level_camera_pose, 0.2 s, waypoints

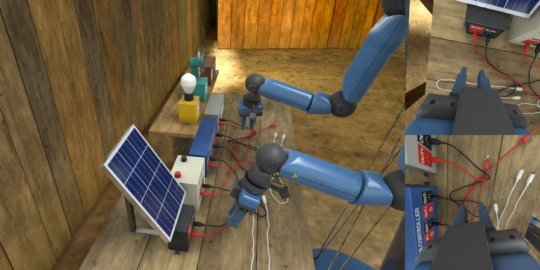R 189 665 1186, -4 97 25, 99 1 12, 28. L 83 645 632, -35 94 6, 17 0 99, 28. Base. Camera 769, 0 51 86, 100 1 0
R547666546496597525599501512028 L521661408465594506517500599028 B500500500

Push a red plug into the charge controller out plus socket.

R554667560501597525600500494028
